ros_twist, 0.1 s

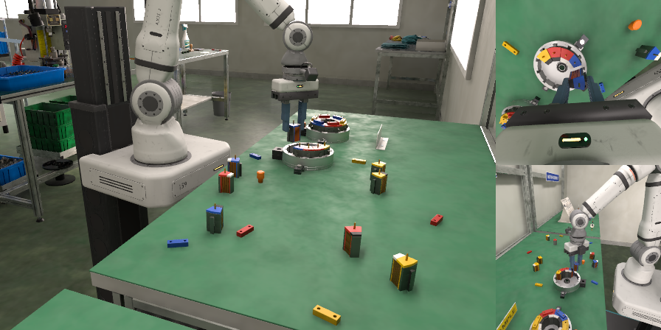R 380 161 103, 0 -1 -100, -56 -83 1, 33. Base. Camera 848 -796 389, -50 79 -35, 84 54 1

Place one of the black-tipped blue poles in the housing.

twist: {linear: {x: -0.005, y: 0.007, z: -0.069}, angular: {x: 0.00, y: 0.00, z: 0.00}}
gripper: {position: 0.000}
cmd_vel: {linear: {x: 0.000, y: 0.000}, angular: {z: 0.00}}
